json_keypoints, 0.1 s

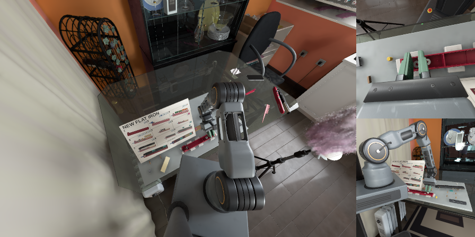R 397 30 56, -52 -43 -74, -64 77 0, 14. Base. Head 12 58. Camera 7 181 828, 52 11 -85, 21 -98 0
{"arm": {"points": [459.4, 81.0, 144.8, 408.2, 16.7, 55.7, 386.5, 43.2, 55.7]}, "base": [0.0, 0.0, 0.000], "head": [0.208, 1.013]}

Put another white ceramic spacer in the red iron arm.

{"arm": {"points": [459.4, 81.1, 141.2, 407.4, 17.8, 52.0, 387.3, 42.2, 52.0]}, "base": [0.2, 0.0, -0.001]}
